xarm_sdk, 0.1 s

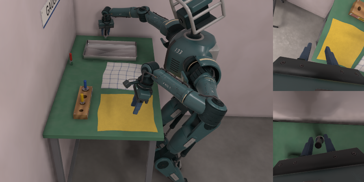R 411 -772 53, 4 -34 -94, -99 -10 -1, 34. L 375 288 202, 27 -1 -96, -1 -100 1, 44. Base. Camera 581 1242 1037, -17 -78 -60, -98 18 5
right.set_servo_cartesian([410.5, -772.0, 53.3, -179.4, -19.8, -84.4])
right.set_gripper_position(263)
left.set_servo_cartesian([374.8, 287.9, 201.5, 179.7, -15.4, -0.6])
left.set_gripper_position(337)
base.move(0.0, 0.0, 0.0)

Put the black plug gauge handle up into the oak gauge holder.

right.set_servo_cartesian([409.9, -773.0, 53.2, -179.4, -19.8, -84.4])
right.set_gripper_position(10)
base.move(-0.1, -0.1, 0.0)
